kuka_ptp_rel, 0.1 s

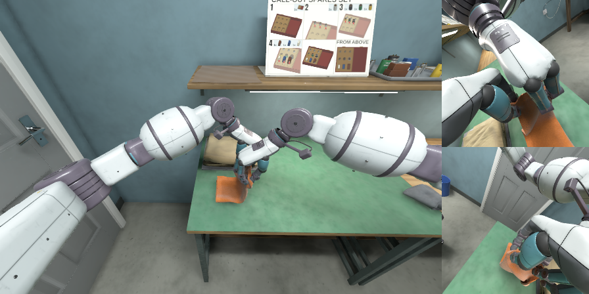R joints 101 53 -77 112 101 -62 -36, 631 -102 951, 1 0 -100, 3 100 0, 0, tips 22 49 152, 30 70 154, 6 68 153. L joints 94 22 -65 90 87 -73 -33, 715 -109 948, 0 0 -100, 4 100 0, 0, tips 21 -45 154, 30 -66 155, 5 -65 155. Torso joints 435. Base. Head 0 37. Camera 224 0 1403, 80 0 -60, 0 -100 0

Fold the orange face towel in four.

R: PTP_REL {A1 0.34, A2 1.07, A3 0.76, A4 0.53, A5 0.96, A6 -0.86, A7 -0.31}
L: PTP_REL {A1 0.63, A2 -0.82, A3 0.10, A4 0.13, A5 -0.14, A6 -0.39, A7 1.16}
L: GRIP(0.0)
